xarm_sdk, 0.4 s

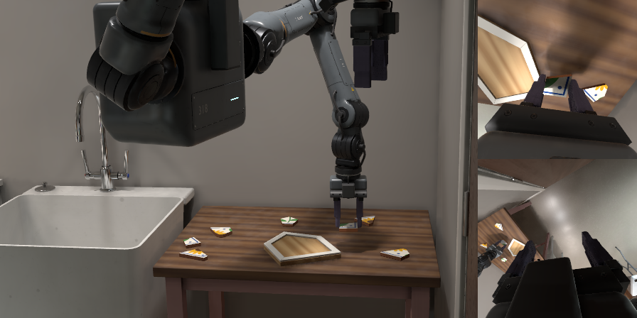R 392 10 1329, 0 0 -100, 0 -100 0, 94. L 182 528 878, 0 1 -100, 95 31 0, 46. Base. Camera 771 -1309 1496, -43 87 -22, 90 43 -4
right.set_servo_cartesian([391.8, 9.5, 1329.3, -180.0, 0.0, 0.0])
right.set_gripper_position(850)
left.set_servo_cartesian([182.3, 528.4, 878.5, 179.8, -0.3, 107.9])
left.set_gripper_position(413)
base.move(0.0, 0.0, 0.0)

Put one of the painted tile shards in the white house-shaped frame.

right.set_servo_cartesian([391.8, 9.5, 1329.4, -180.0, 0.0, 0.0])
left.set_servo_cartesian([113.5, 456.8, 874.7, 179.8, 0.0, 67.7])
left.set_gripper_position(324)
base.move(-0.1, 0.0, 0.0)
